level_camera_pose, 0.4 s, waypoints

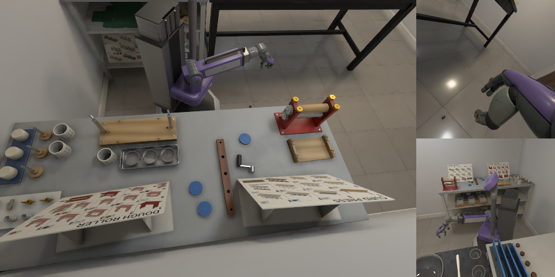R 538 1132 1200, 0 100 0, 95 0 31, 40, tips 15 20 122, 24 75 123, 6 75 123, -9 32 78, -18 32 70. Base. Camera 1705, 6 90 43, 100 -7 0
R634783550500600500595500531040t500500500i500500500m500500500r500500500l500500500 B500500500

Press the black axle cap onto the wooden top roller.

R634799550500600500595500531041m500499500r500500498
